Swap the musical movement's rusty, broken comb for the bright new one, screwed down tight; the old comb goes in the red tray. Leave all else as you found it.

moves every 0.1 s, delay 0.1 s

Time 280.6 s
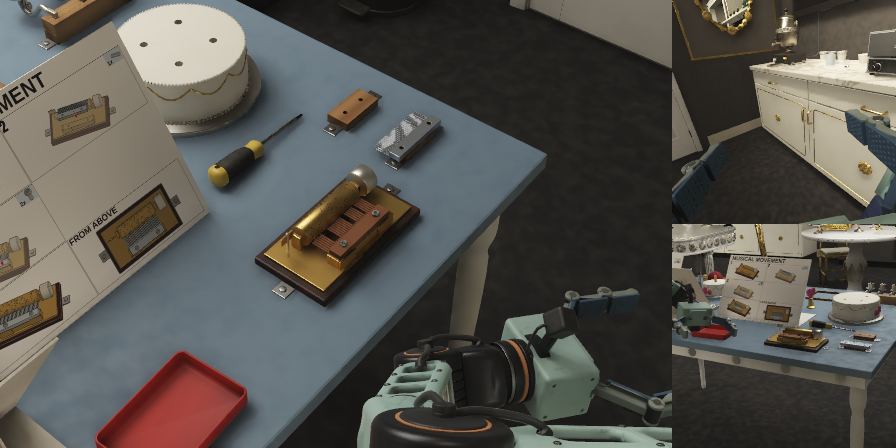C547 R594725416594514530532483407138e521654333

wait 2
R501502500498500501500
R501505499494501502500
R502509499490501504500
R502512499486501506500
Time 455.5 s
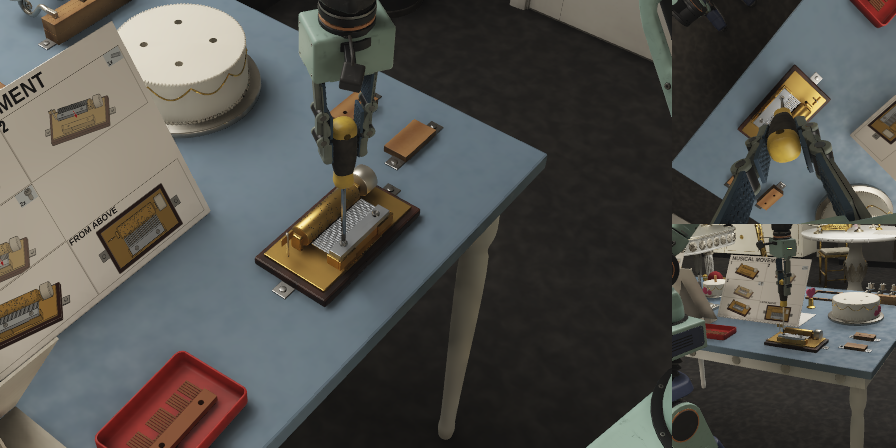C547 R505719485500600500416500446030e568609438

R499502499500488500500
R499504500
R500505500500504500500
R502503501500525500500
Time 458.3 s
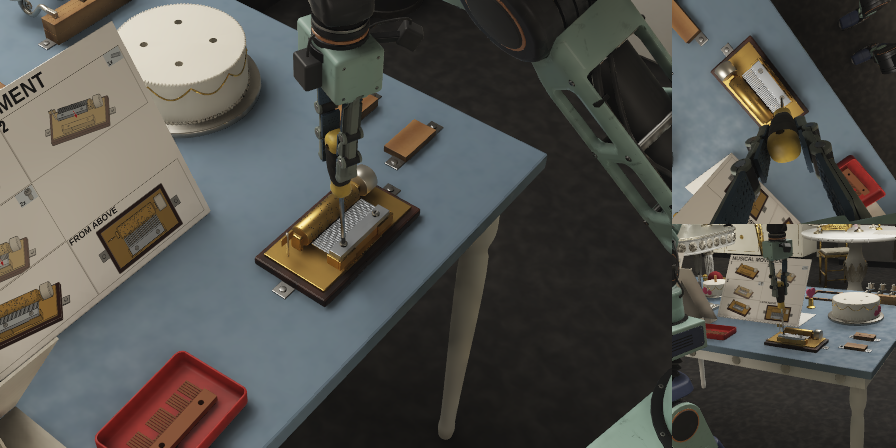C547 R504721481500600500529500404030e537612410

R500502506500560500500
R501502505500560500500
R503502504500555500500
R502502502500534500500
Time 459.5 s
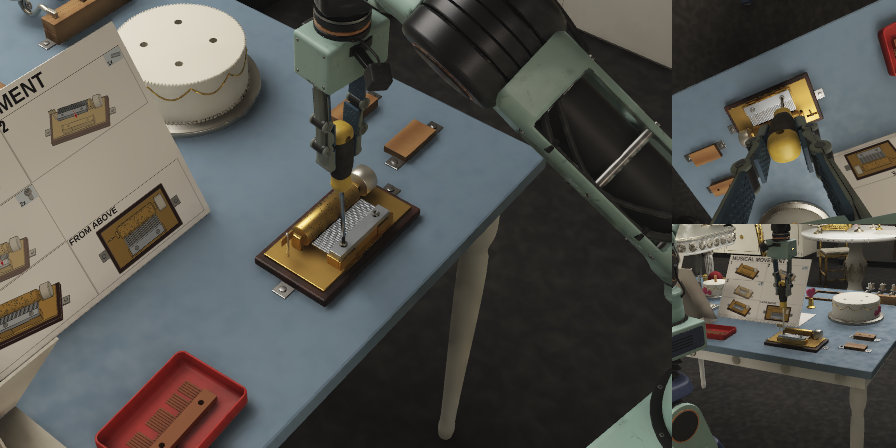C547 R504720484500600500434500425030e531617407

R497499494500442500500
R499499494500440500500
R501499494500441500500
R501500493500442500500
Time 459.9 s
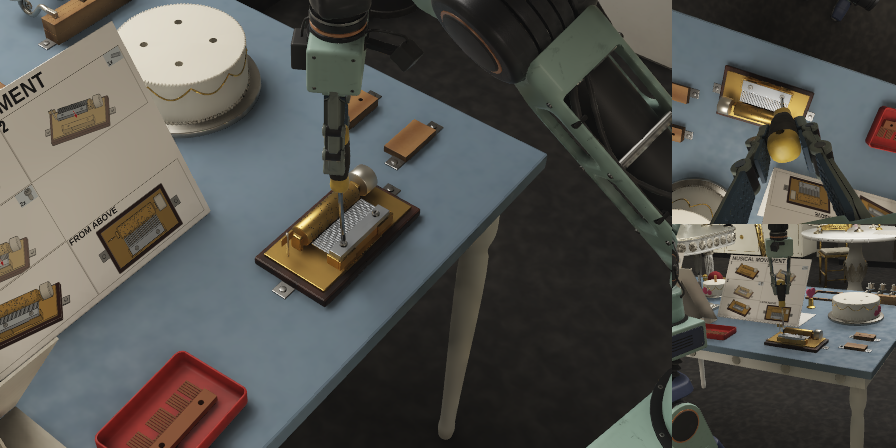C547 R503719482500600500513500401030e538612410

R503500494500441500500
R505499495500441499500e513491506
R505499497500441499500
R505500498500441499500
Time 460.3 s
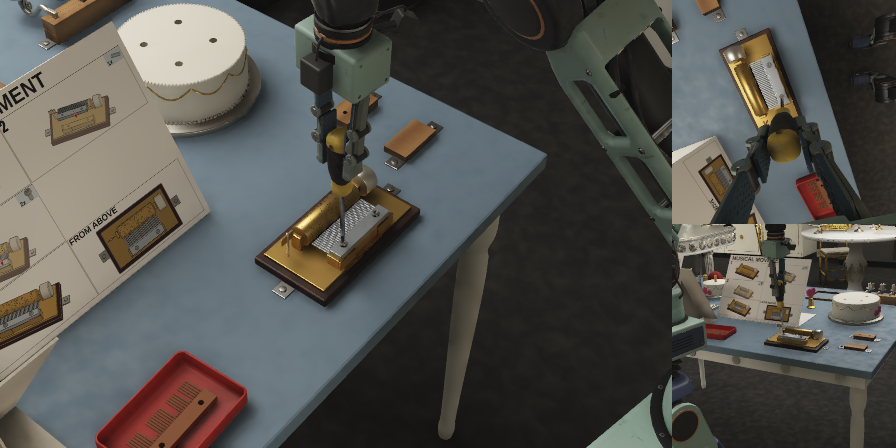C547 R505719479500600500586500449030e544607413

R507500499500441500500
R507499500500441500500
R506499502500441500500
R506500503500441499500
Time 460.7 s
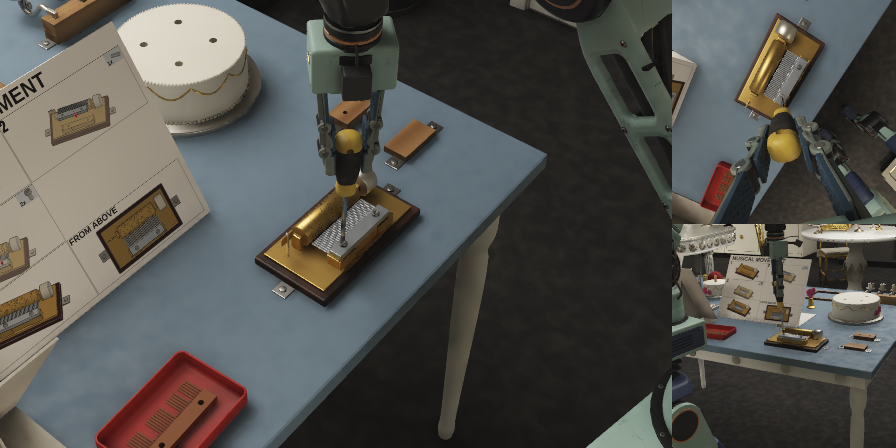C547 R508719479500600500594500535030e552604417

R505500504500441499500
R504500505500441499500
R503500506500440500500
R501500507500440500500
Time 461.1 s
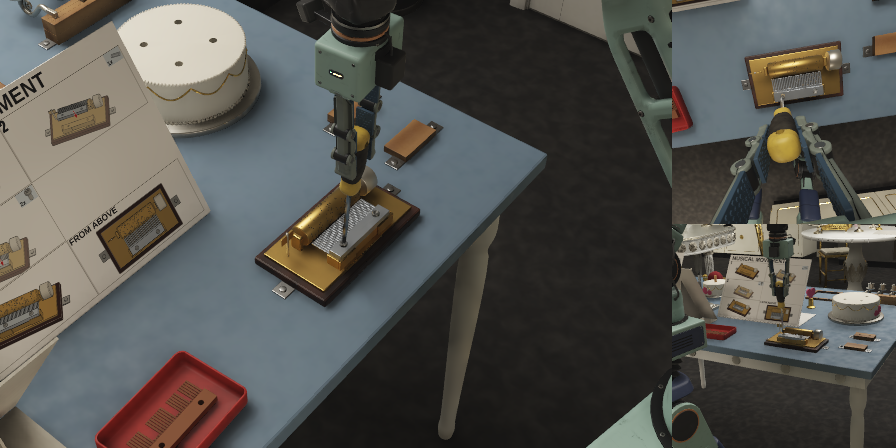C547 R510719481500600500532500595030e557604423

R500499507501441500500
R498500506501442500500e507502510
R497500505500441500500
R496500505500441499500
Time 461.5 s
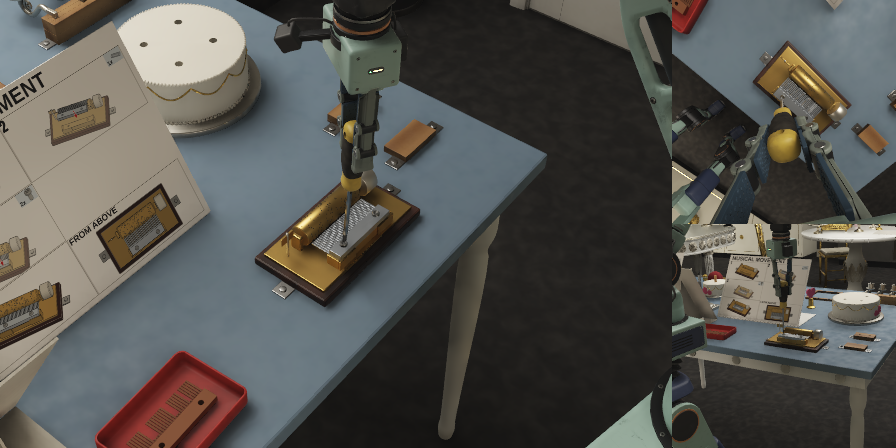C547 R509719484500600500445500584030e561605429

R495499504501441500500
R494500502501441500500
R493500501501441500500
R493500500500441500500
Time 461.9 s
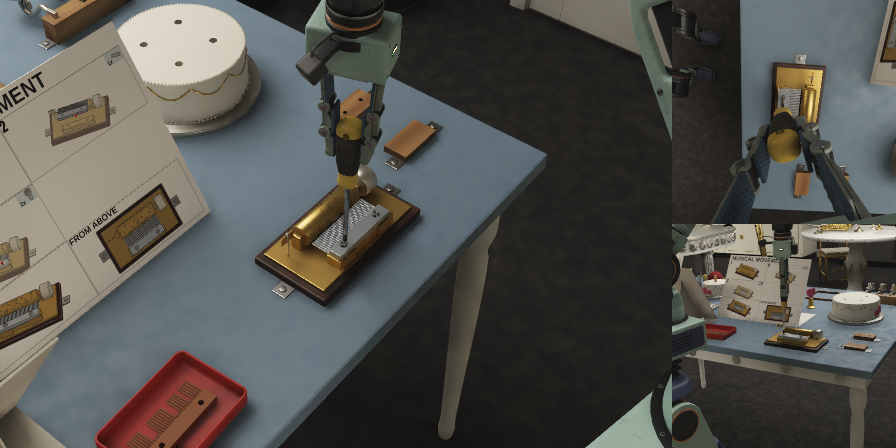C547 R507719485500600500400500510030e565607434

R494500498500440500500
R495500497500446500500
R497500498500466500500e508505510
R499502500500488500500
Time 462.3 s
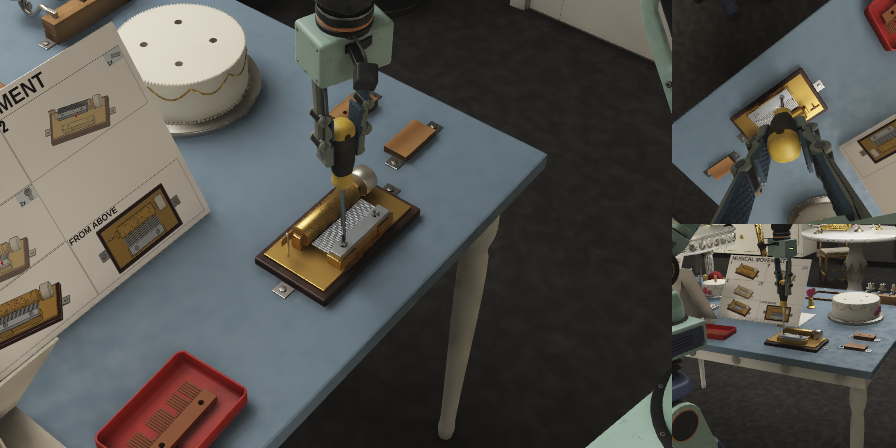C547 R504719484500600500425500433030e568610439

R500505500500498500500
R500506500500503500500
R502504501500519500500
R504503502500536500500
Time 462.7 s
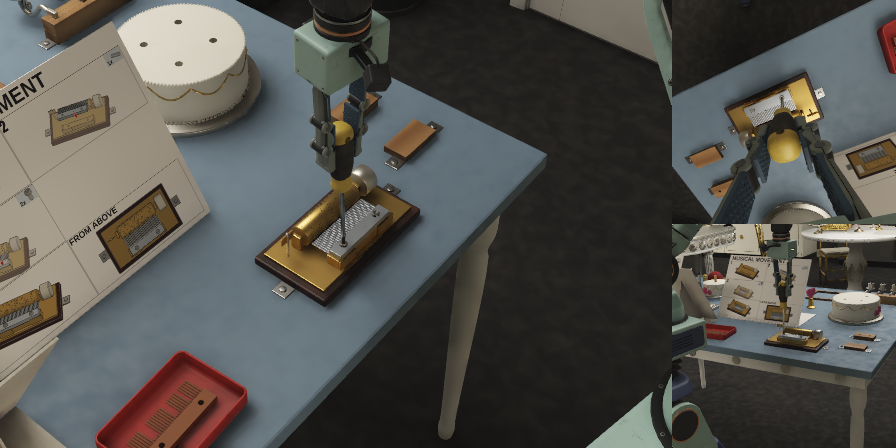C547 R504721484500600500425500434030e568610439

R505503502500544500500
R505503501500546500500
R505503500499547500500
R505503499499547500500
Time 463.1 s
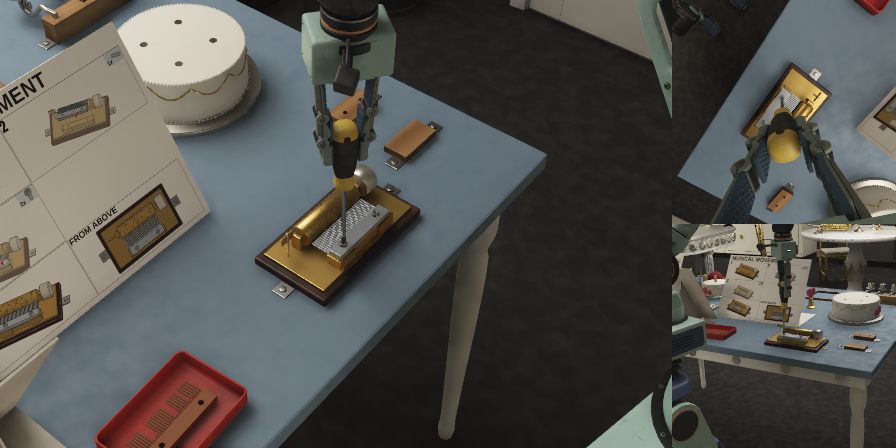C547 R506721485499600500400499492030e566608436

R505503498499547500500
R504503497499545499500
R502503498499529499500
hold
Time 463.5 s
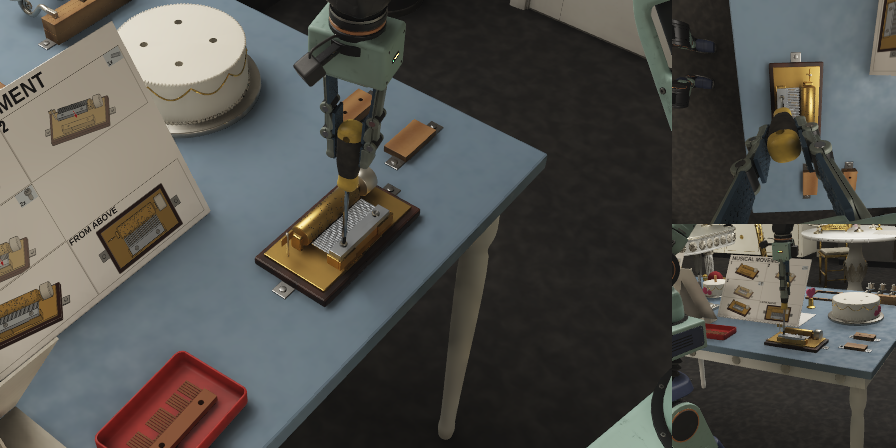C547 R508721485499600500414499551030e563607432

R501503499499505500500
hold
hold
R500502500499498499500
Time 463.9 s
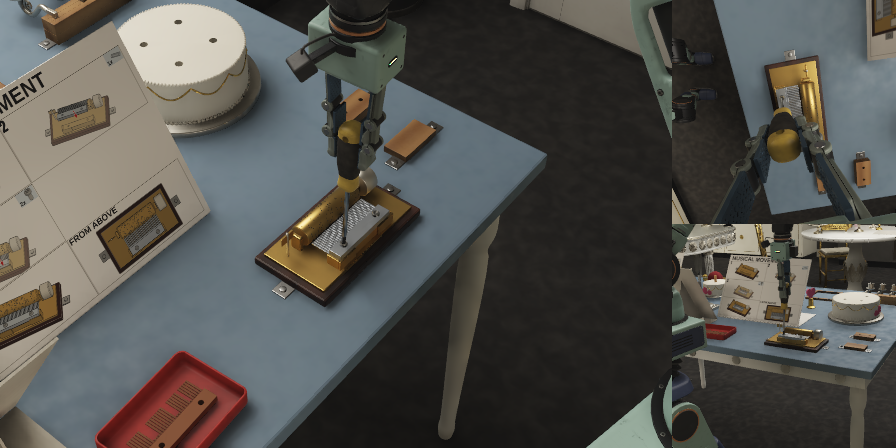C547 R508721485499600501416499554030e563606432

R500499500499494499500
R500490499500495500500
R501479499500498500500
R500469500
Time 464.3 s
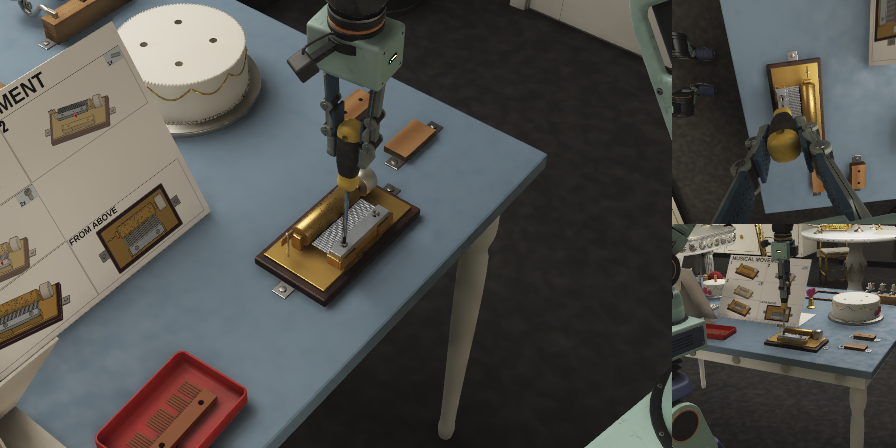C547 R508718485500600500413499549030e565605431

R500465500
R500464500
R500469500
R500492500
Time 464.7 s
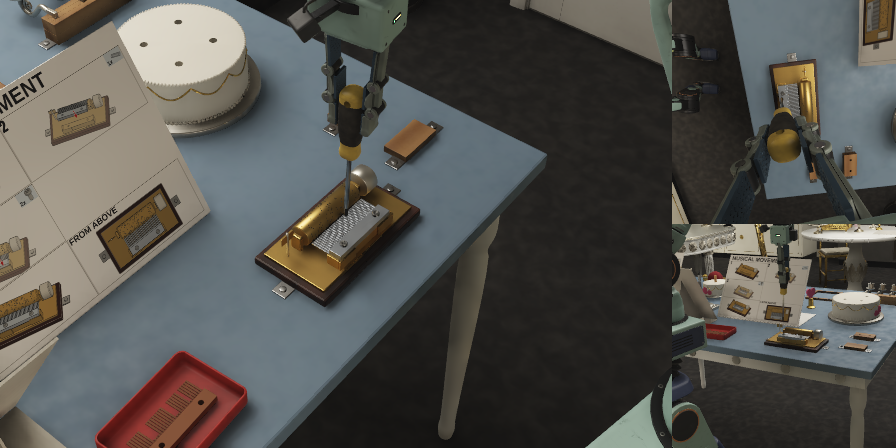C547 R508703485500600500413499549030e568601427

R500514500
R499516500
R500506500
hold
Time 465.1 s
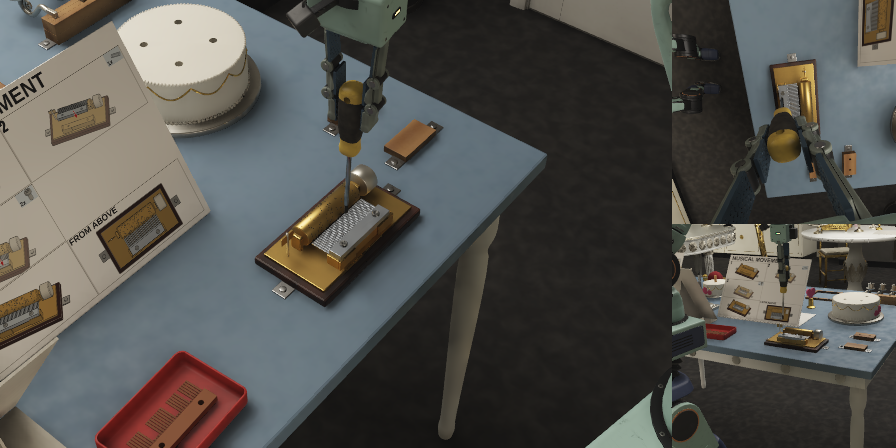C547 R508706485500600500413500549030e567602428

hold
B502500500
B510500500
B524500500
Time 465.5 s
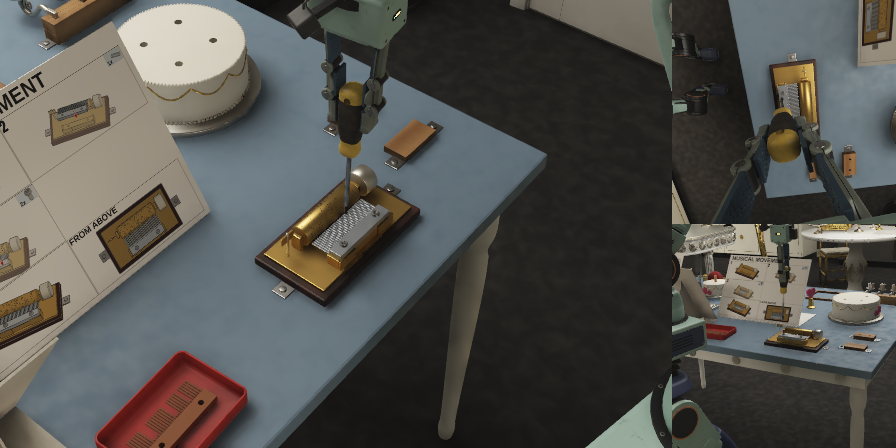C547 R508706485500600500413500549030e566602430

B539499500
B548498500
B548498500
B540499500
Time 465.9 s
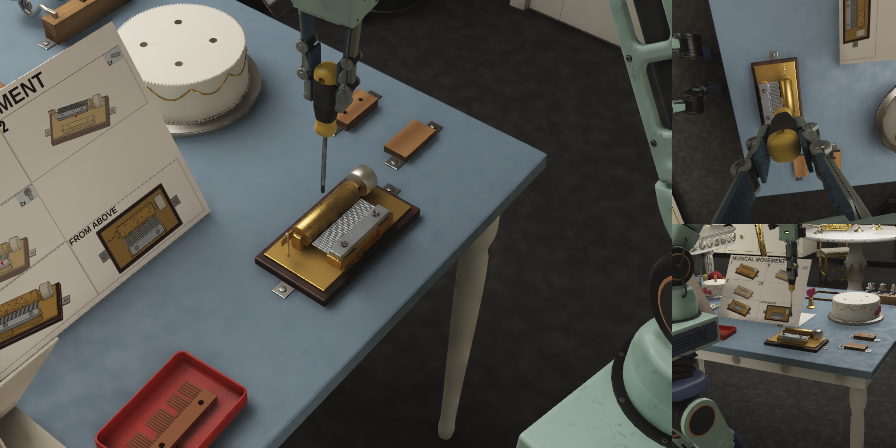C547 R497706499500600500413500549030e554602444

R500499499 B525500500
B509500500
hold
hold
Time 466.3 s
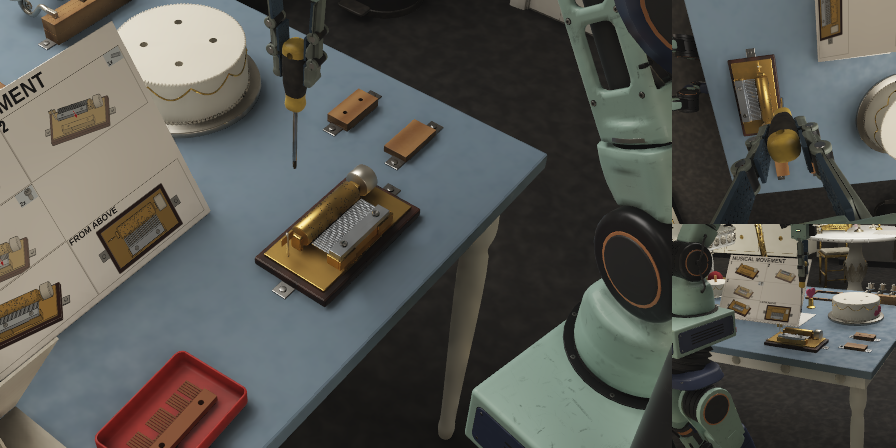C547 R491706506500600500413500549030e550602449

hold
hold
hold
R497504510501512500500
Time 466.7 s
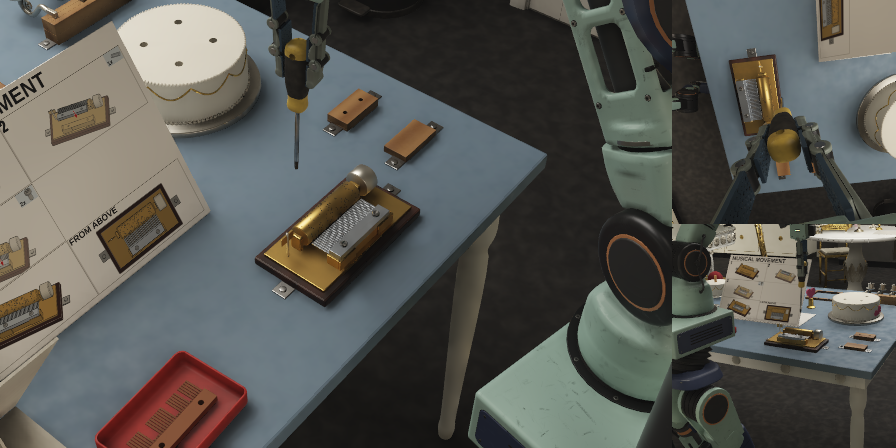C547 R491706505500600500413500549030e550602449

R494509520503526499500
R492513525504537499500
R492513527506546500500
R493511526507549501500
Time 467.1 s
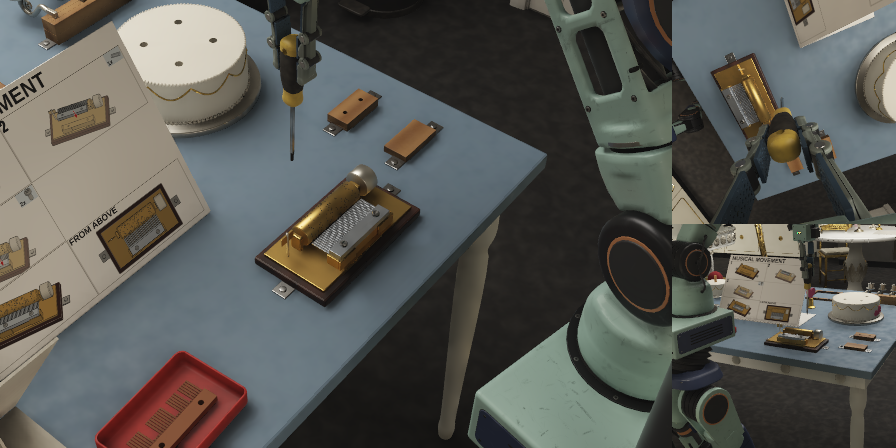C547 R488710514502600504442498581030e542608452

R493510524507549502500
R494510522508550503500
R494510522509550504500
R494510521509550505500
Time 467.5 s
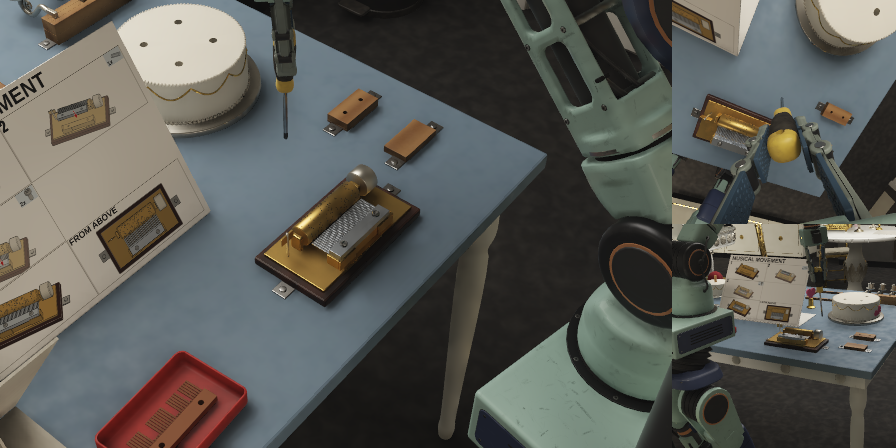C547 R485715524506599512513487598030e533615453

R494510521509550506500
R494511521510549507500
R494511520510548508500
R494512521511549509500
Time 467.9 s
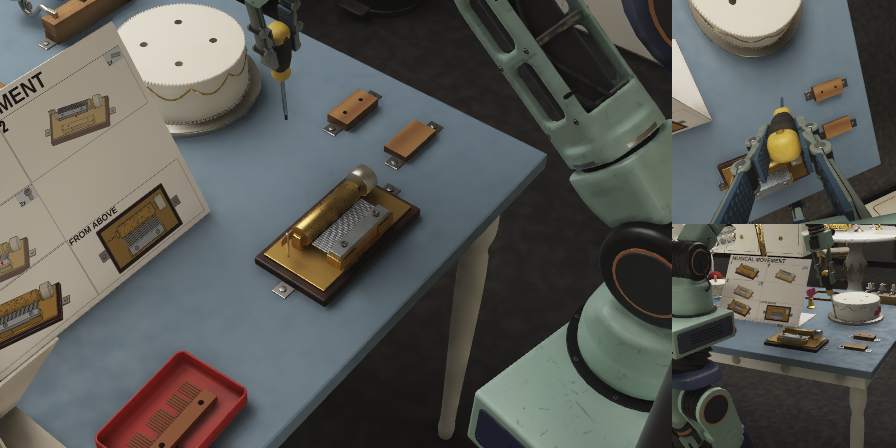C547 R483720534510597520577480560030e524623453

R494513522511548509500
R493516523512548510500
R493519523512546511500
R494522519510538510500
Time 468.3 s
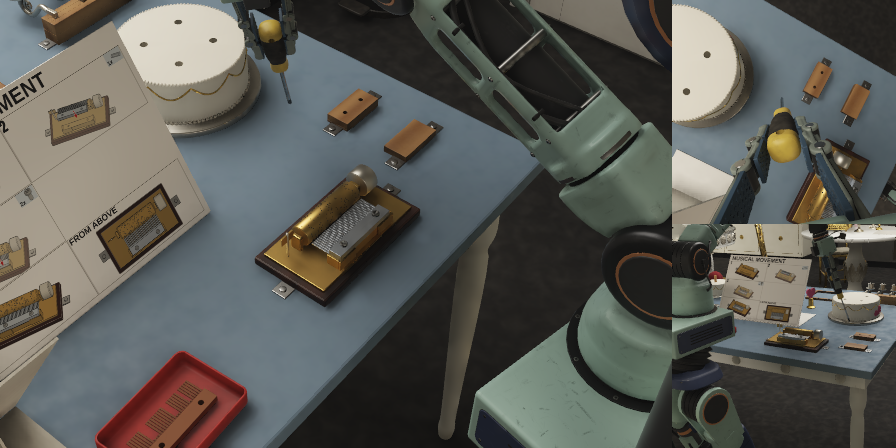C547 R480726543514595528599488491030e515636454

R496524513508527508500
R497522505505514505500
R497518497
R494516487
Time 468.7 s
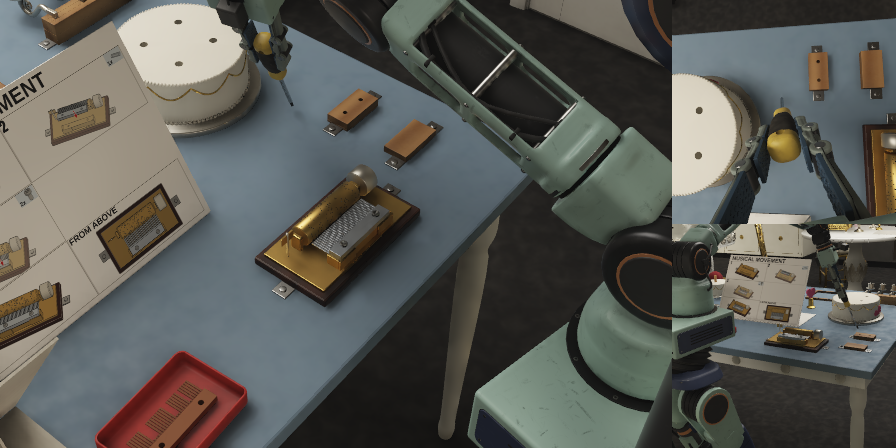C547 R478736548515594532590500457030e512643455

R489520477
R487526473
R488529475
R490529477
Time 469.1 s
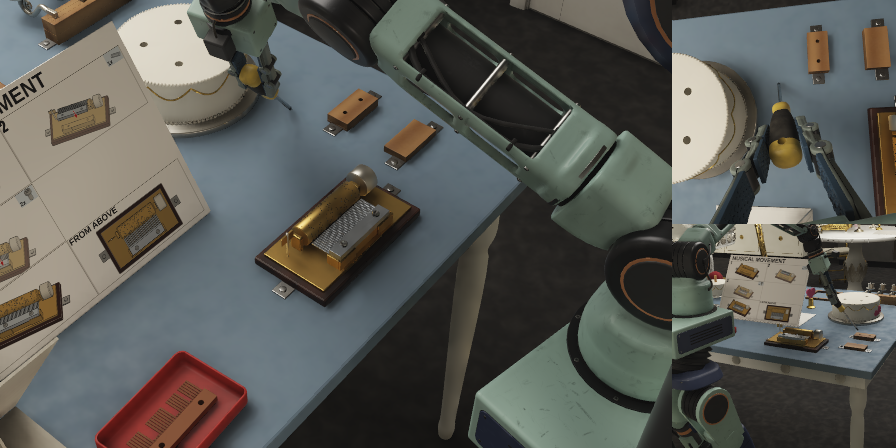C547 R473744538515593533590501457031e507644448

R491530480
R492532483
R492533486
R494530489
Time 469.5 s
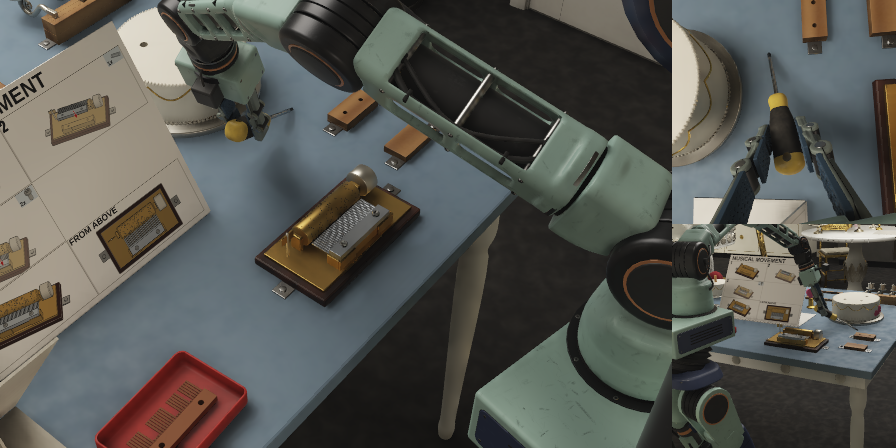C547 R470757531515593533590500457031e503650445

R496526492
R498521496
R498517498
R499510499
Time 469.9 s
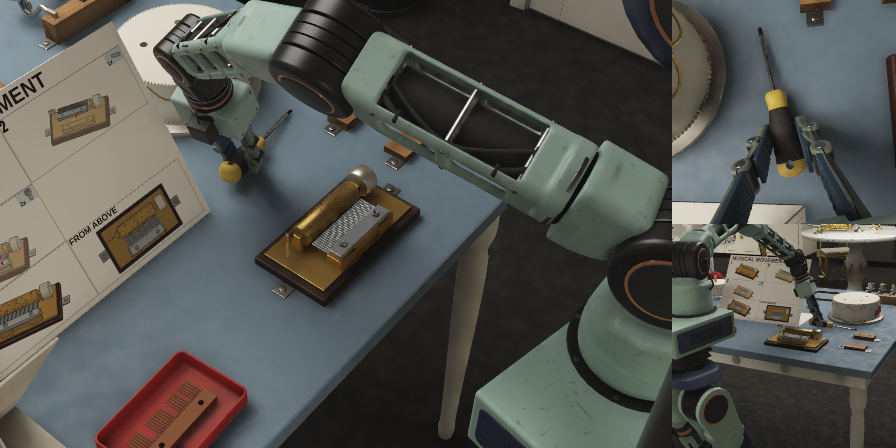C547 R468767528515593533590500457031e501656445

hold
hold
R500504499499500500512
hold
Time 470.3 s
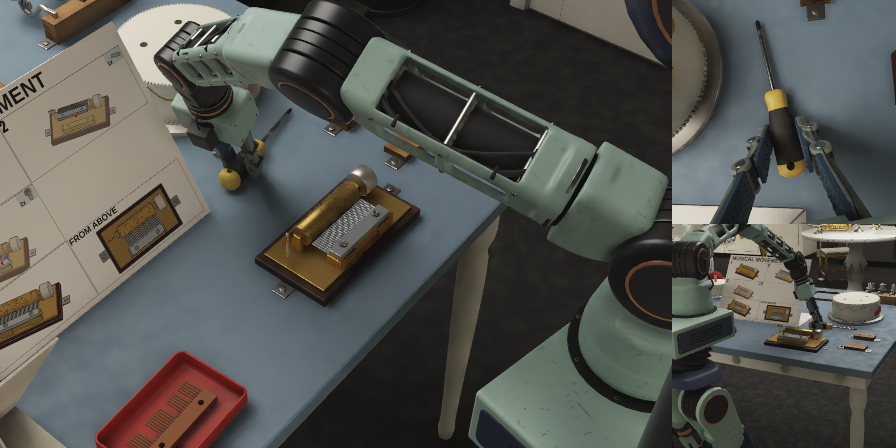C547 R468768528515593533590500457031e501657445

hold
hold
hold
hold
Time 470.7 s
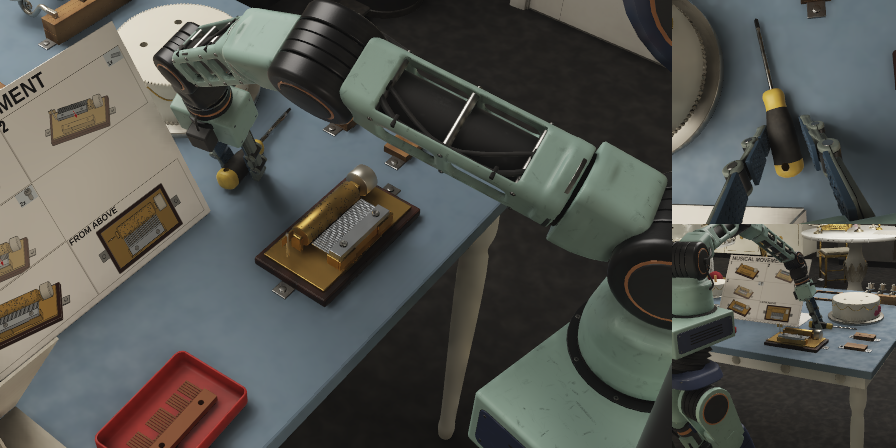C547 R468769528515593532590500457042e501657445

R501491500
R501478500
R500463500
R501456498500500500527
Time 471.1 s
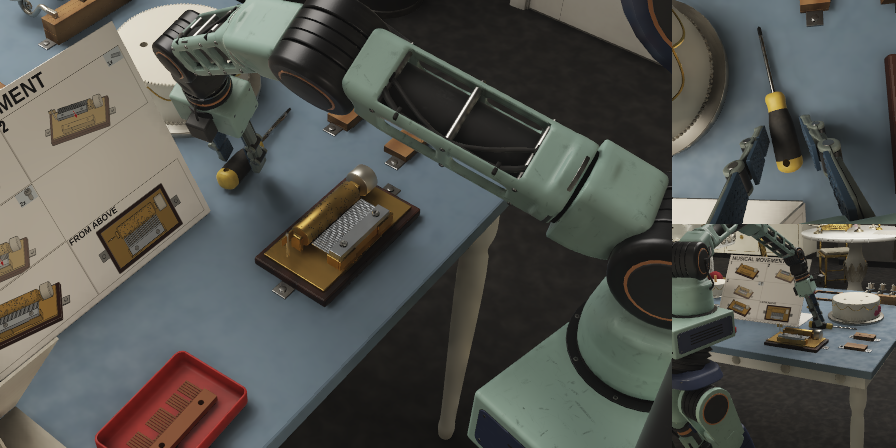C547 R468760527515594532590500457043e502650444

R506451493e505464485
R513452486500500500540
R517455481500501500538
R519459479
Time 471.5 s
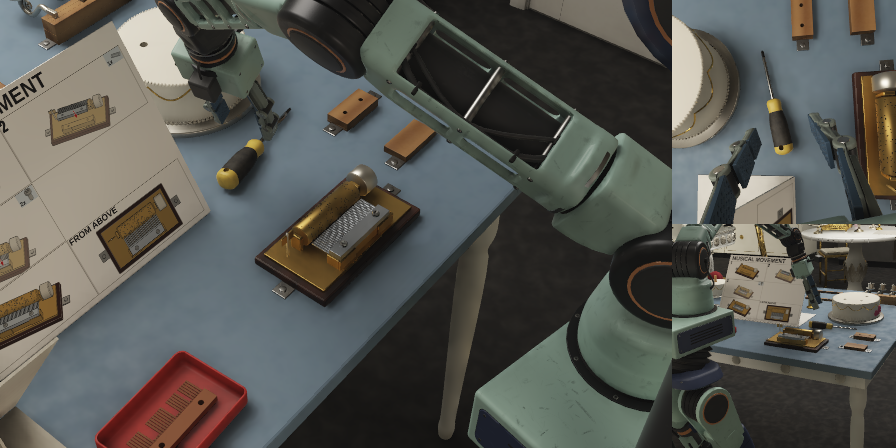C547 R473740522514594533590501457078e506632436

R516468482499500499500
R512478487
R507489494
hold
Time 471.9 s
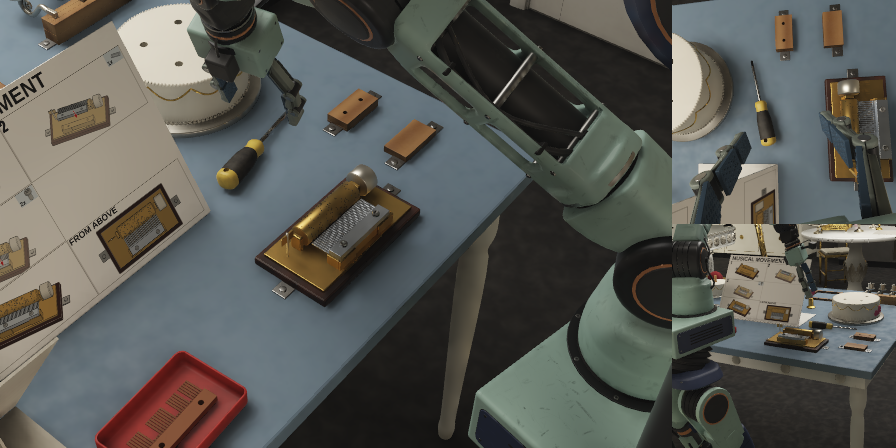C547 R478729516514594532591501458090e511622430

R500500500
hold
hold
hold
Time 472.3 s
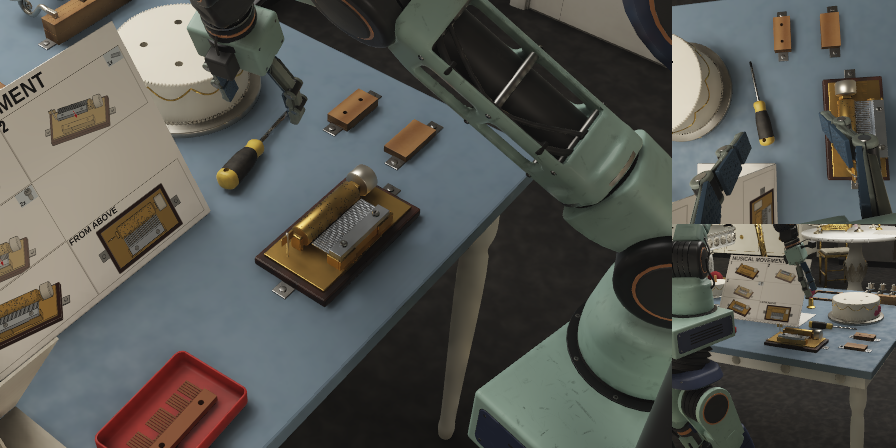C547 R478729516515594532590500457090e511622430

hold
hold
hold
hold
